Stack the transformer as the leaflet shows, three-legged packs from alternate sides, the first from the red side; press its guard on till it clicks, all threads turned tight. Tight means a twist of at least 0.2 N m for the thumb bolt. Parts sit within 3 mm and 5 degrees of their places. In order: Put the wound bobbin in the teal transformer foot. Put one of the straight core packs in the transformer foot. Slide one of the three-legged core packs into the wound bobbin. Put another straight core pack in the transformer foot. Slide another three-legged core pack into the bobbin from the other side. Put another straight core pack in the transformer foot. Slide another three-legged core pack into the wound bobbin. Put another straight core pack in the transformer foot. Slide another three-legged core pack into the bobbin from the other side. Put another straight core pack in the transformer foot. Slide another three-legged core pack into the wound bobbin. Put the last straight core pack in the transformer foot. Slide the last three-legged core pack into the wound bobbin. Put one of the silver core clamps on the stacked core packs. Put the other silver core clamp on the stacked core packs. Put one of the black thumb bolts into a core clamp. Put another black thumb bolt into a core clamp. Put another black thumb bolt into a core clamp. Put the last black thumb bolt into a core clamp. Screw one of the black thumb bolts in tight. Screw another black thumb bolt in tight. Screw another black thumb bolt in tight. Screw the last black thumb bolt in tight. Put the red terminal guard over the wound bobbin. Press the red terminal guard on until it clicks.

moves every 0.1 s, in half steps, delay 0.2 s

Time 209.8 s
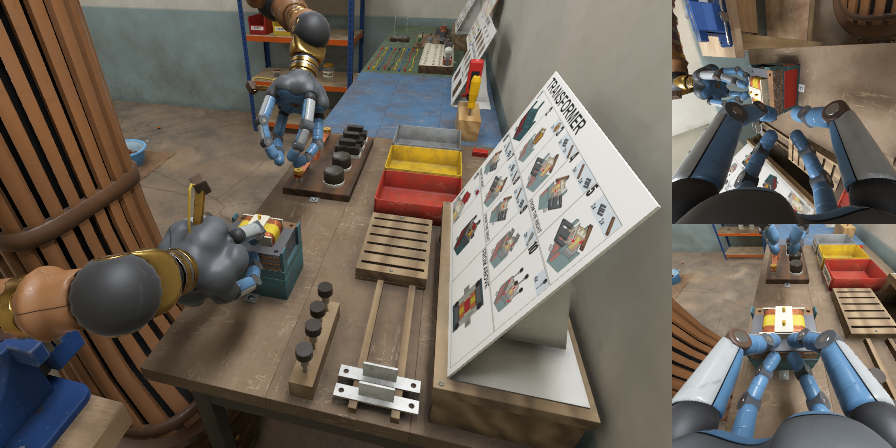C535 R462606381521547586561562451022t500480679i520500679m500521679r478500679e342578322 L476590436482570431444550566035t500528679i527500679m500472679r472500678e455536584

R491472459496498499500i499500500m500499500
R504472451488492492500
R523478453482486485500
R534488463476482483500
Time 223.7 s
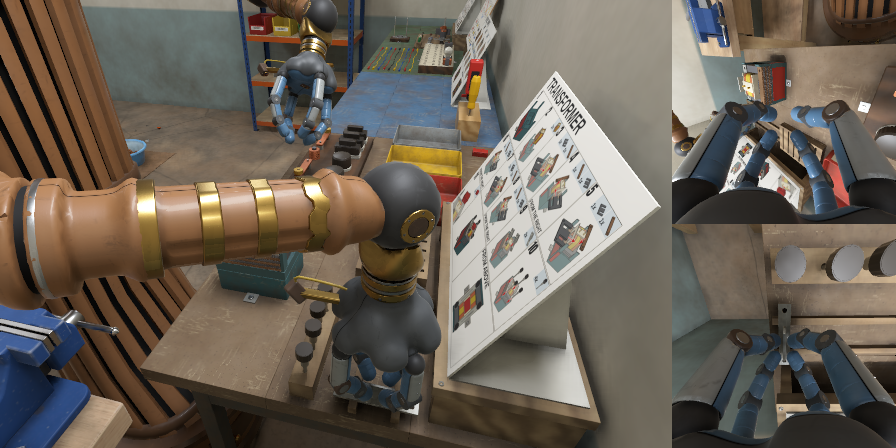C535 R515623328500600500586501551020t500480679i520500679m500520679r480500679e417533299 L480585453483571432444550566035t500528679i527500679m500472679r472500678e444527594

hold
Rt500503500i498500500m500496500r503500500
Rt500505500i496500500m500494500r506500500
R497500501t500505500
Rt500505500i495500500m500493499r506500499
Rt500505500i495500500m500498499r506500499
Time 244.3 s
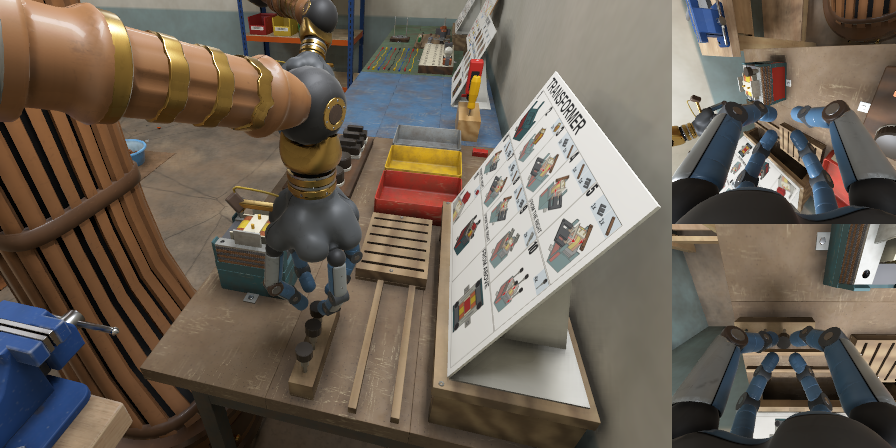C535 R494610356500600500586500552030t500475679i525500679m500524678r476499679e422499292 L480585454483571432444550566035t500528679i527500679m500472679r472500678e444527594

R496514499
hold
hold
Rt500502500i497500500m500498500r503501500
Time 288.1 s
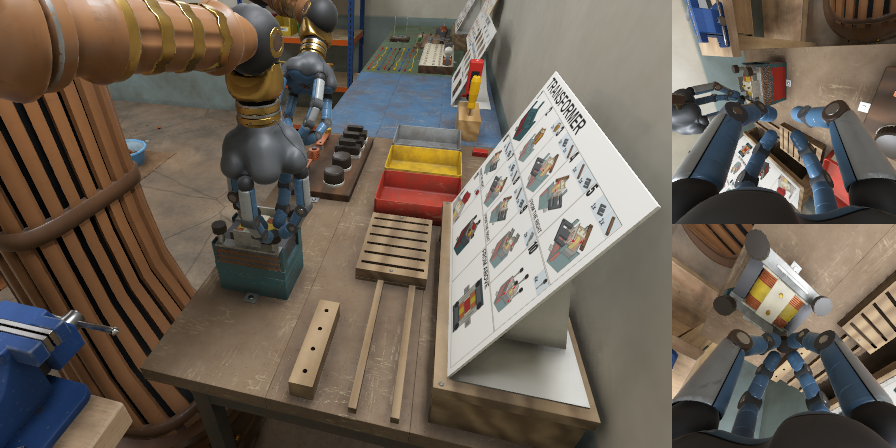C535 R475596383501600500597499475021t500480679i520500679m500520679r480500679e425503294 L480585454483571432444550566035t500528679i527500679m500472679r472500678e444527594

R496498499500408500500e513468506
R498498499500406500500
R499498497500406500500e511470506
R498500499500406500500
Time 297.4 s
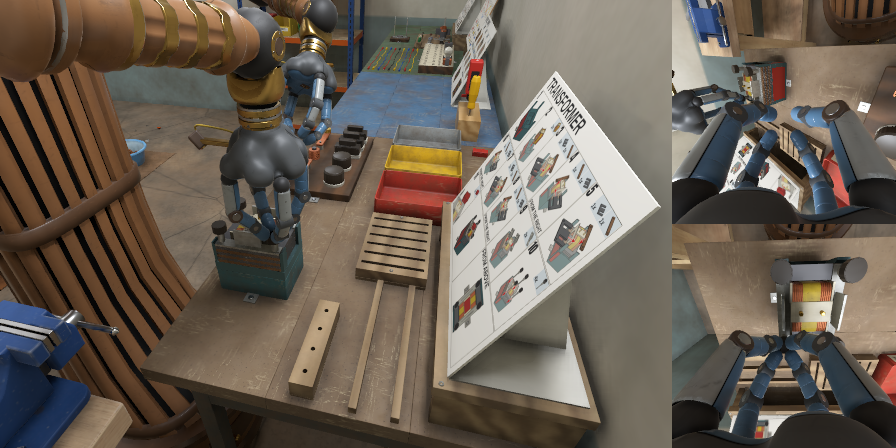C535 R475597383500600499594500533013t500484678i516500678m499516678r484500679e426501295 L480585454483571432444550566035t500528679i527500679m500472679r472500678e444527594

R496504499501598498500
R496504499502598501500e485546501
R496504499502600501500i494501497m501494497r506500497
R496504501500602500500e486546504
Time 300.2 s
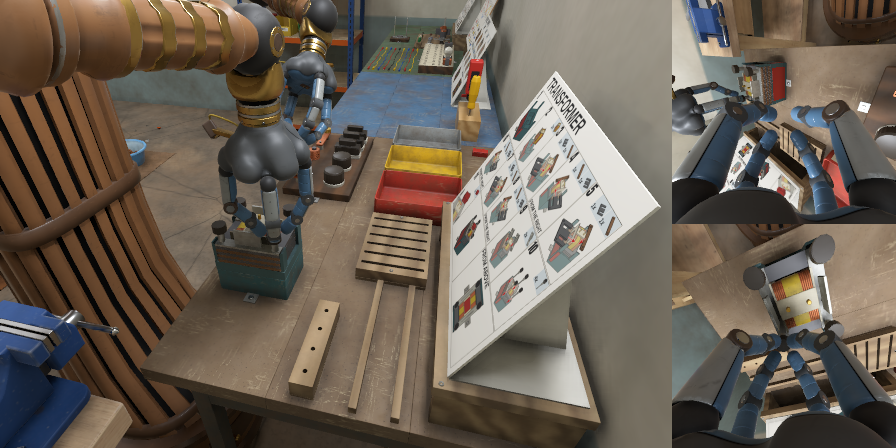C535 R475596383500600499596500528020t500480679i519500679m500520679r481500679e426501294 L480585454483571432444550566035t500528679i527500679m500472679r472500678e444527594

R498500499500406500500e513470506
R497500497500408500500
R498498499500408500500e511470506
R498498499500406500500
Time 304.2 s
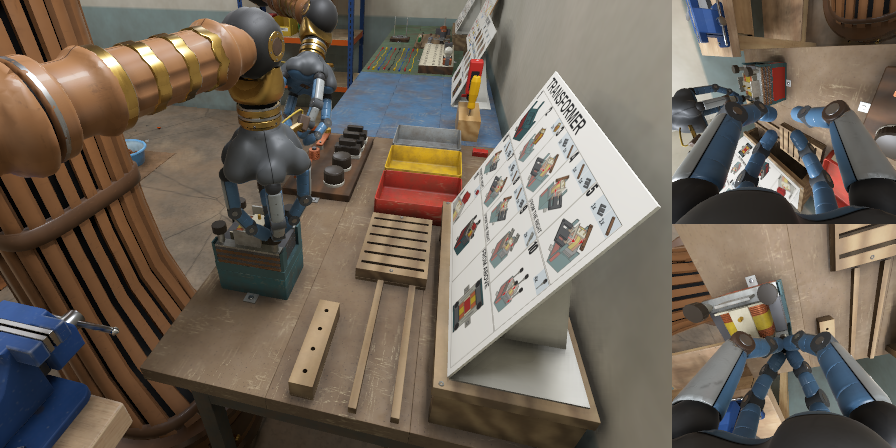C535 R475597383500600500512500401007t500487676i514498677m504513677r485505677e417526296 L480585454483571432444550566035t500528679i527500679m500472679r472500678e444527594

Rt500505497i489503494m496489493r512495493
Ri488503493m496488493r513495493
Rt500506497i487503493m496487492r514496492
R496502501500494500500t500503498i490503494m496490494r511496494
R496494501500482500500t500497500i499503498m496499498r502496498
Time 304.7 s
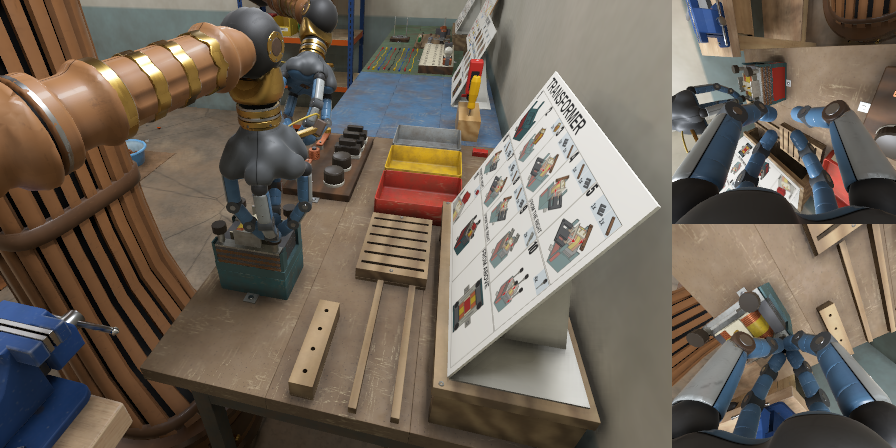C535 R475597383500600500499500400006t500488676i513497677m504513677r485505677e416528297 L480585454483571432444550566035t500528679i527500679m500472679r472500678e444527594

R496492501502454501500t500491502i508503501m496508501r494496501
R496492501502424501500t500490503i510502502m497510502r492496501e515458493
R497496501500408500500m499510503r491498502e522448493
R498498499500404500500m500505502
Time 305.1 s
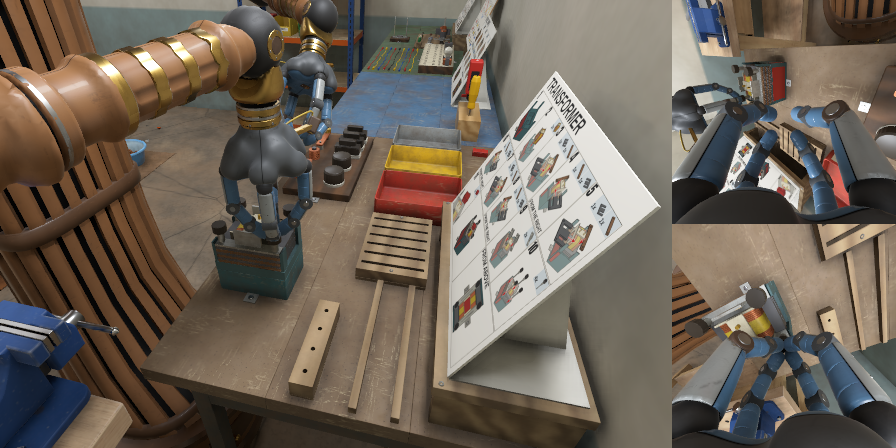C535 R475596383500600500525500403015t500482677i516500676m500516676r483501677e418522295 L480585453483571432444550566035t500528679i527500679m500472679r472500678e444527594

R498504499500432500500r498500501
R496510499500472500500
R498514499
R499514497
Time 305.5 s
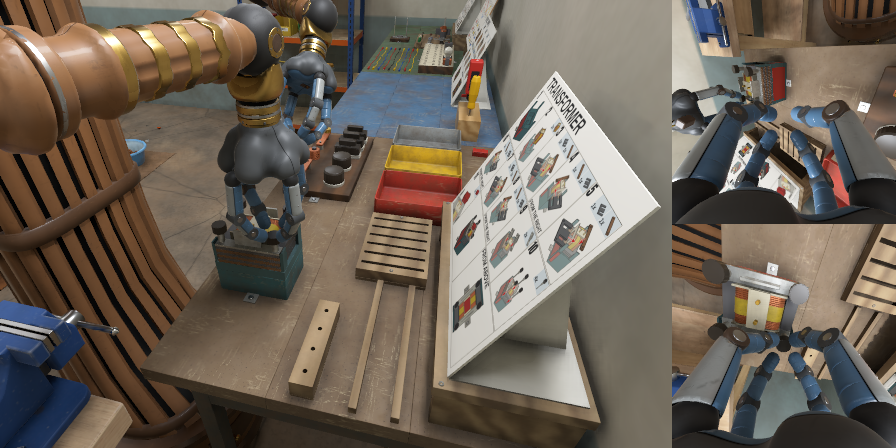C535 R475597383500600499574499433027t500477679i523500678m500523679r476500679e421517295 L480585454483571432444550566035t500528679i527500679m500472679r472500678e444527594

R496510499e501500503
R496504499
hold
Rt500501500m500498500r501500500
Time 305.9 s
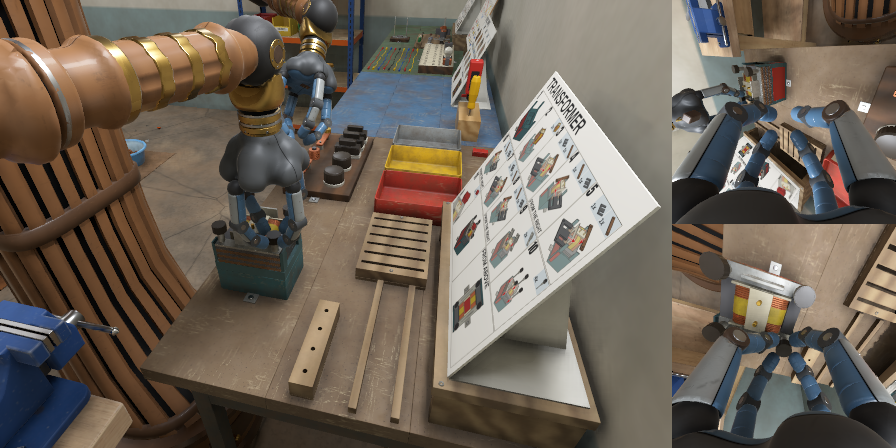C535 R475600383500600500575500434027t500477679i523500678m500523679r476500679e421517295 L480585454483571432444550566035t500528679i527500679m500472679r472500678e444526594

Rt500505500i496500500m500494500r505500500
hold
Rt500505500i496500500m500494499r506500500
Rt500500499i495500500m500499499r501500499
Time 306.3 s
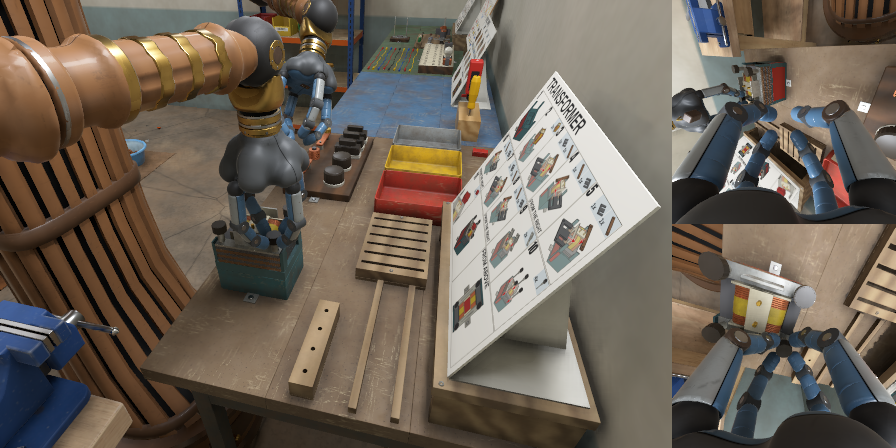C535 R475600383500600500575500433021t500480679i521500679m500521680r479500679e420517295 L480585454483571432444550566035t500528679i527500679m500472679r472500678e444527594

Rt500503498i497500498m500494497r505500497
Rt500513493i483500490m500479489r519500489
Rt500521488i474500482m500470481r529500482
Ri475500484
R498498499500514500500t500519489
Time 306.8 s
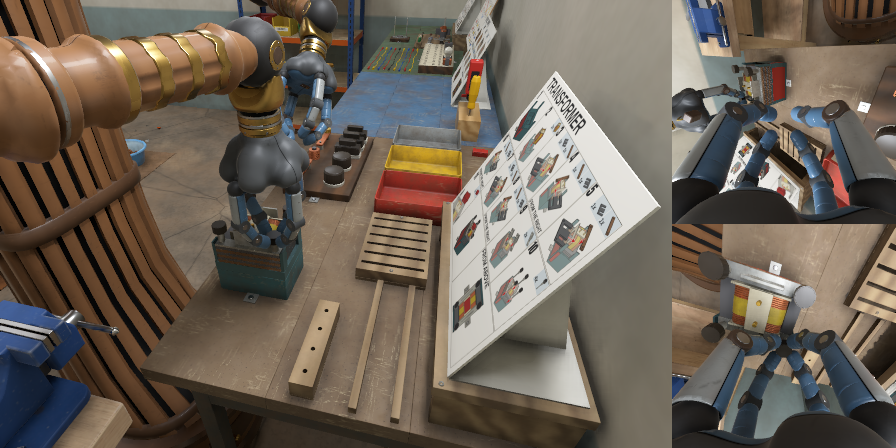C535 R475600383500600500575500433018t500481679i519500678m500519679r481500679e420517295 L480585454483571432444550566035t500528679i527500679m500472679r472500678e444527594

R498498499500530500500
R498498499500540500500i474501484m499471482
R498498499500542500500t500522486i471502480m497467478r531498479e495518502
R498498499501540498500t500524484i467503477m496464475r534497476
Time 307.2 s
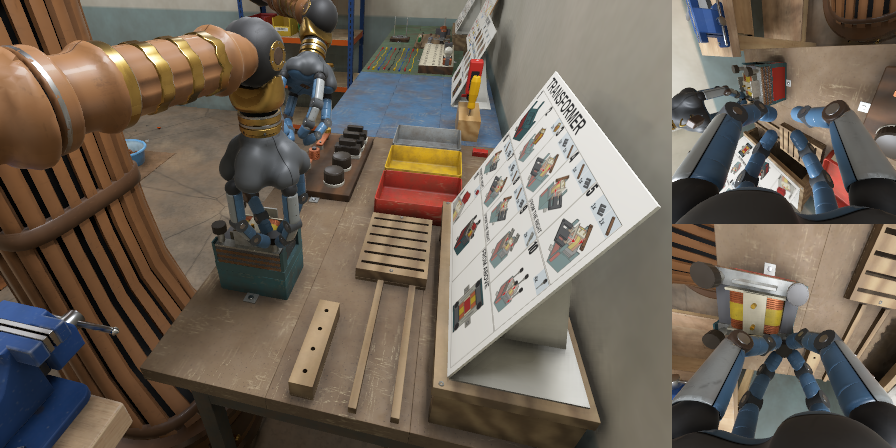C535 R475600383500600500560500420017t500482678i519498678m503518679r482502678e419520295 L480585454483571432444550566035t500528679i527500679m500472679r472500678e444527594

R498496499501538498500t500526483i465504475m494462473r535496475
R500496500500536500500r534495475
R500496500500534500500i464505474m493462472e501512504
R500496500500530500500i464506474r534494475
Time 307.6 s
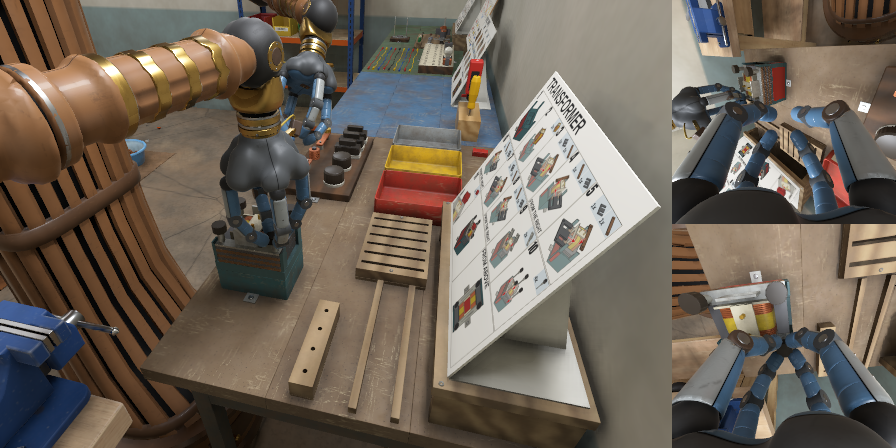C535 R475600383500600500535500406017t500482678i519497678m504518679r483503678e418525296 L480585453483571432444550566035t500528679i527500679m500472679r472500678e444527594

R500496500500526500500m492463472
R500496500501522498500
R500496500501518498500i464507474m491462472r534493475
R500496500500516500500
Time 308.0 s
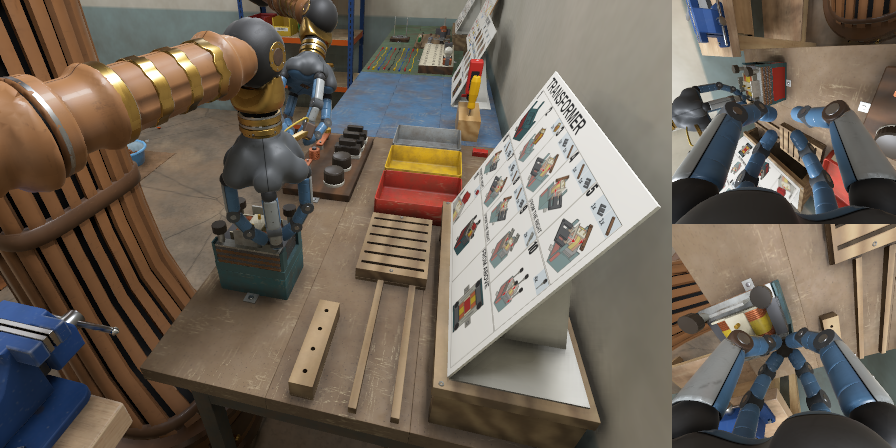C535 R475600383500600500518500402017t500482678i519497678m504518679r483503678e417527296 L480585454483571432444550566035t500528679i527500679m500472679r472500678e444527594

R500496500500514500500
Rt501526483i464508474r534492475
R500496500500506500500t501526483m490462472r534491475
hold
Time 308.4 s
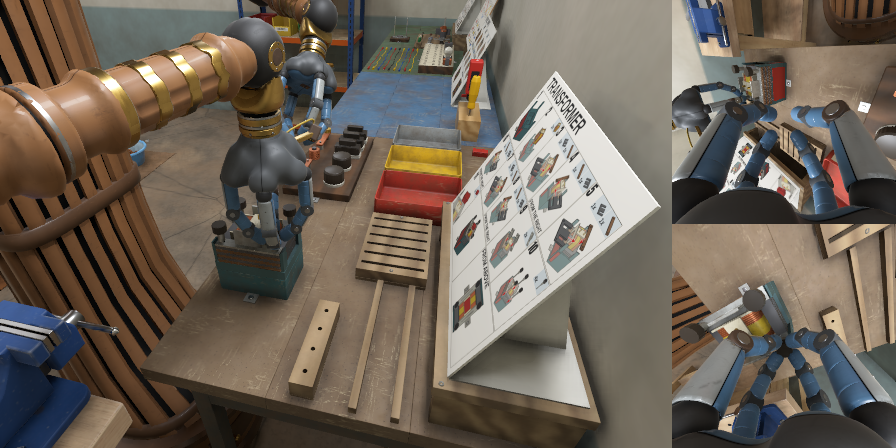C535 R475600383500600500508500400017t500482678i519498678m504518679r483503678e416529297 L480585454483571432444550566035t500528679i527500679m500472679r472500678e444527594

hold
hold
Rt501526483i465509474r534491475
hold
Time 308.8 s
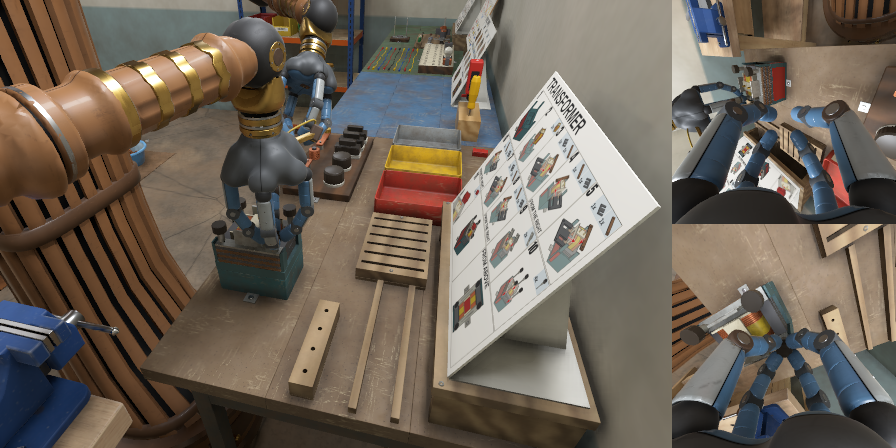C535 R475600383500600500506500400017t500482678i519498678m502518679r482502678e416529297 L480585453483571432444550566035t500528679i527500679m500472679r472500678e444527594

Rt501526483m491462472r535490475
Rt501526483
Rt501526483m491462472
Rt501523485i468504477m496465475r533495477
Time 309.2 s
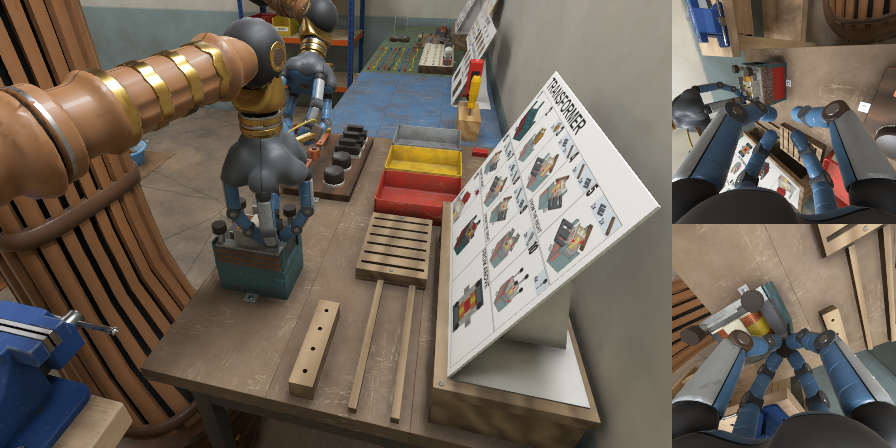C535 R475600383499600500506500400017t500482678i518499678m502518679r482502678e416529297 L480585454483571432444550566035t500528679i527500679m500472679r472500678e444527594

Rt501511494i484504491m496483491r515496491
R498496499t500499500i500500501m500500501r501500500
Ri501500500m500501500r499500500
Rt500499499i502500499m500501499r499500499
Rt500499499i502501499m500501499r499499499
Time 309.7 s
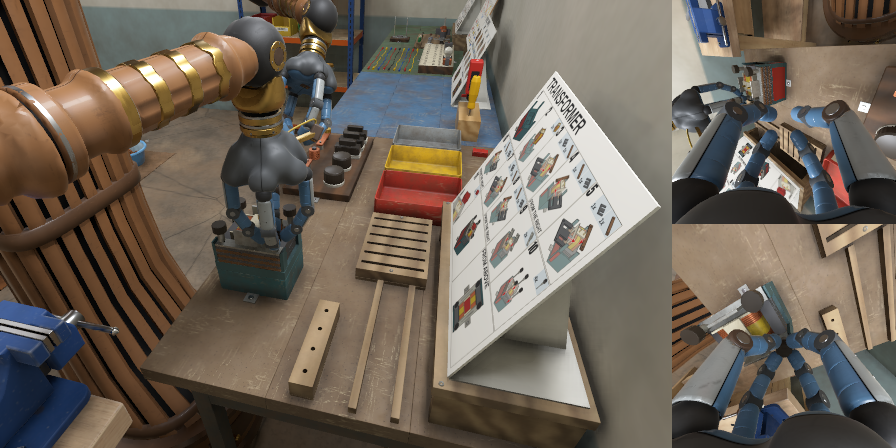C535 R475600383500600500506500400021t500480679i520499679m502520680r480502679e416529297 L480585454483571432444550566035t500528679i527500679m500472679r472500678e444527594

Rt500498499m500501499r499499499
hold
R496498499501498498500t500499500i499500500
R496498499501468498500i499500500e508478496
R498498499500428500500r499499500
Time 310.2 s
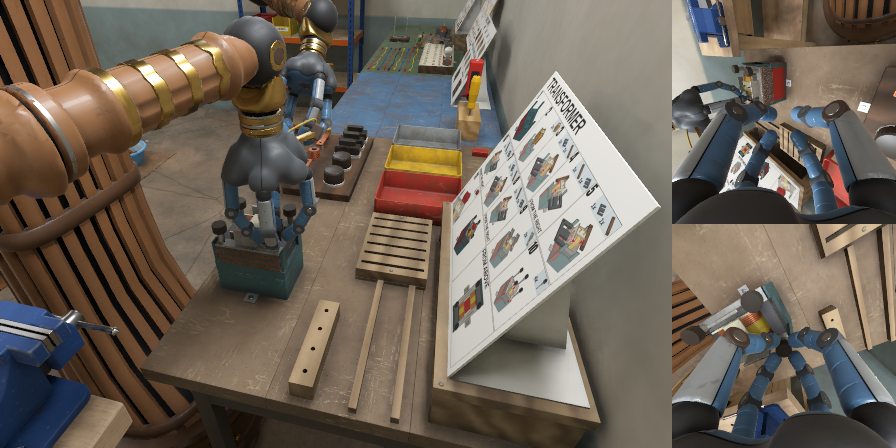C535 R475600383500600500506500400024t500478678i522499678m502522679r479503678e416529297 L480585454483571432444550566035t500528679i527500679m500472679r472500678e444527594

R498498499500406500500e520450492
R498500499500404500500r500500501
R498500499500430500500m500501500r499500500
R496500499500470500500i501500500m499502500
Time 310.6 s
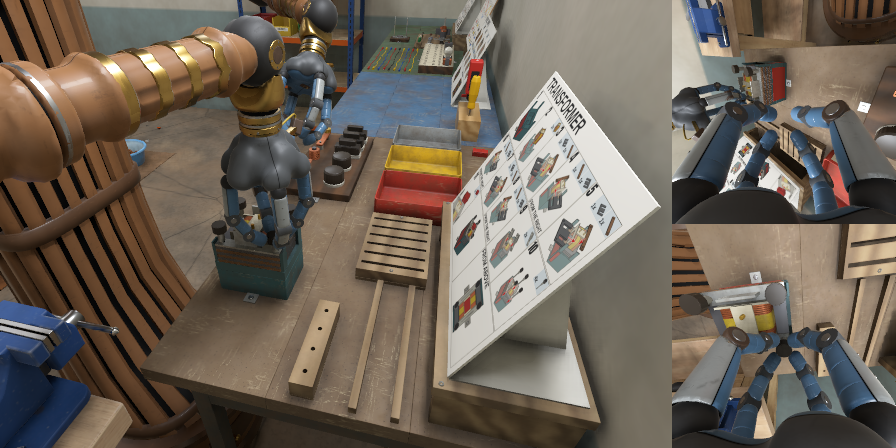C535 R475600383500600500558500418025t500478678i521499678m502522679r478502678e420519295 L480585454483571432444550566035t500528679i527500679m500472679r472500678e444527594

R496498499t500500501i501500501r499499500
Rt500499501m498500500
Rt500504501i497501501m499495500r504499501
Rt500505500i495501500m499495500
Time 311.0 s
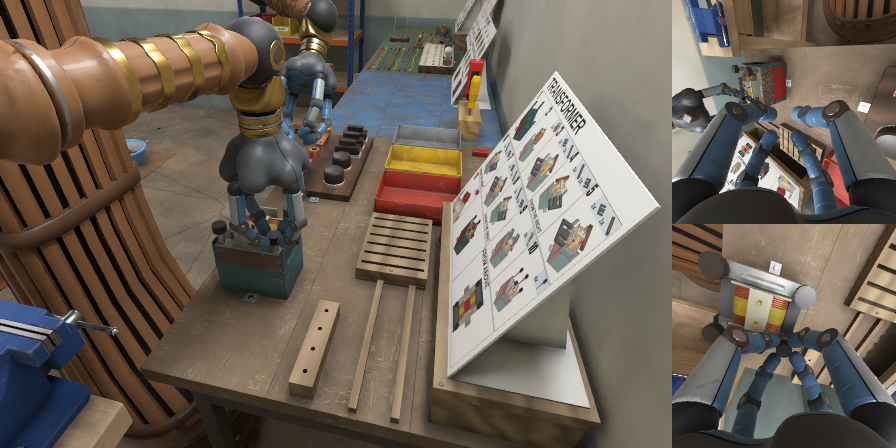C535 R475600383500600500574500433026t500477679i522499679m501523679r477501679e420518295 L480585454483571432444550566035t500528679i527500679m500472679r472500678e444527594

Rt500505500i495500500m500495500r505499500
Rt500502499i498500499m500498499r503499499
Rt500512493i483500490m500483490r517500490
Rt500521487i470500480m500470480r530500480
Rt500526482i463500472m500463472r537500472
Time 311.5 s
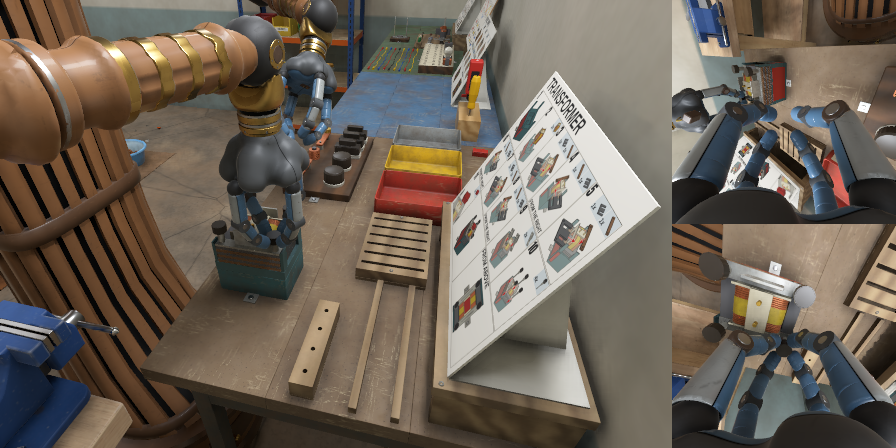C535 R475599383500600500574500433021t500480680i520500680m500521680r479500680e420518295 L480585454483571432444550566035t500528679i527500679m500472679r472500678e444527594

Ri464500474m499464474r536500474
R498498499500510500500e502498501
R498496499500528500500t500524484e499506502
R498496499500540500500r536499474
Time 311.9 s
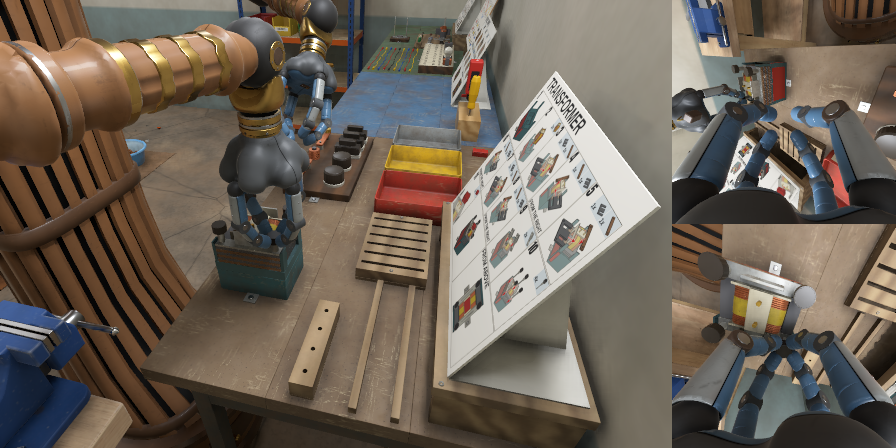C535 R475600383500600500574500433017t500482678i518500678m501519678r481501678e420518295 L480585454483571432444550566035t500528679i527500679m500472679r472500678e444527594

R498496499500542500500
R498496499501540498500i464504474m496464474r535496475
R500496500501538498500e495516502
R500496500500536500500i464507474m492464474r533493476
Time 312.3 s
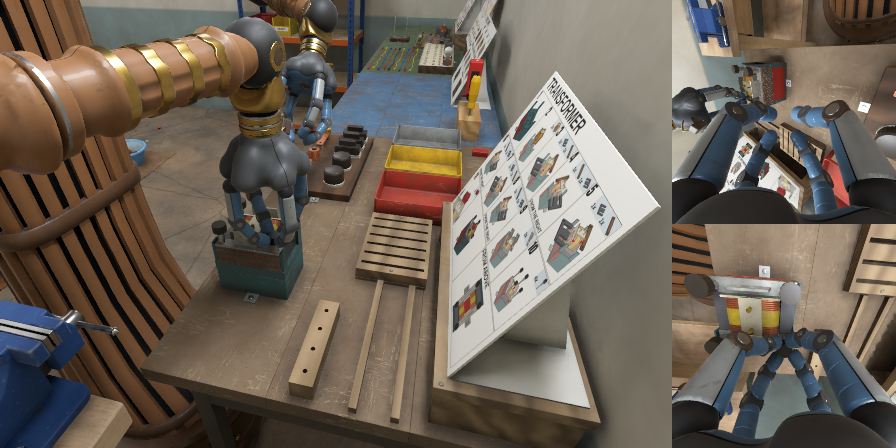C535 R475600383500600500552500414017t500483678i519496678m505518678r483504678e418523295 L480585453483571432444550566035t500528679i527500679m500472679r472500678e444527594

R500496500500534500500
R500496500500532500500i464509473m489465474r532490476
R500496500500528500500i464511474m488465475r532488476
R499496497498522499500e501504503
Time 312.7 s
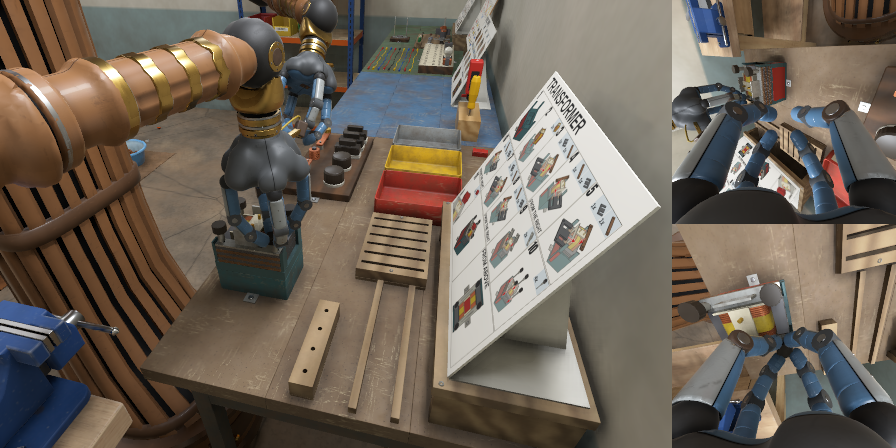C535 R475600383500600500531500405016t500483678i518495678m507518678r484506677e417525296 L480585454483571432444550566035t500528679i527500679m500472679r472500678e444527594

R499496497498520499500t501524484i465513474m486465475r533486476
R498496499500518500500t501524484i465514474m485465475r533485476
R499496497501514498500t501524484i465515474r533484475
R499496497501510498500
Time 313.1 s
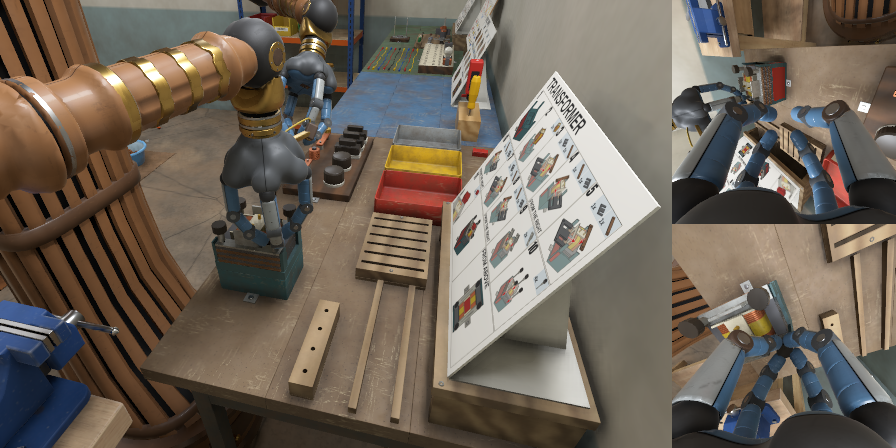C535 R475600383500600500514500401015t500483678i517494677m507518677r483507677e417528297 L480585454483571432444550566035t500528679i527500679m500472679r472500678e444527594

Rt501524484i465517474m484465474r533482475
R498496499500504500500t502524484m483465474
Rt502524484i465518474r533481475
Rt502524484i465519474m482465474r534480474
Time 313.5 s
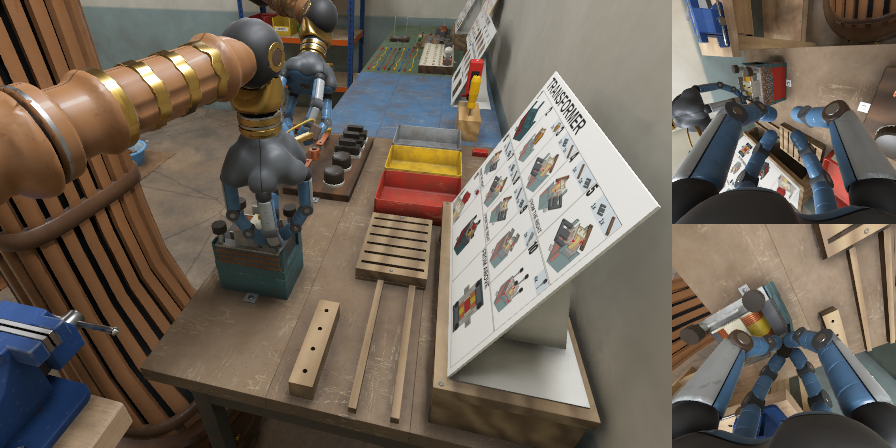C535 R475600383500600500508500400016t500483678i517495677m507518677r483506677e416529297 L480585454483571432444550566035t500528679i527500679m500472679r472500678e444527594

Rt502524484
Rt502524484i466520474m482465474r534479474
Rt502524484
Rt502524484i466520474r535479474
